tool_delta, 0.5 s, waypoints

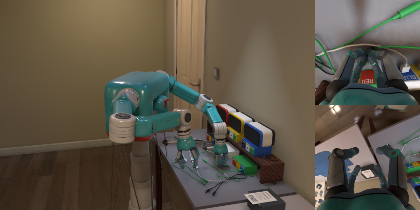R 130 601 1195, 16 99 -2, 82 -12 56, 55, tips 0 -34 123, 34 0 123, 0 34 123, -34 0 123. L 357 798 1579, 8 100 1, -72 5 69, 4, tips 0 8 123, 9 0 123, 0 -9 124, -9 0 124. Base. Camera 816, 0 27 96, 100 1 0

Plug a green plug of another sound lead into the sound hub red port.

R500500500t500499500i500500500m500500500r500500500 L500497484500500500499t500500501i499500500m500501499r501500500 B500500500
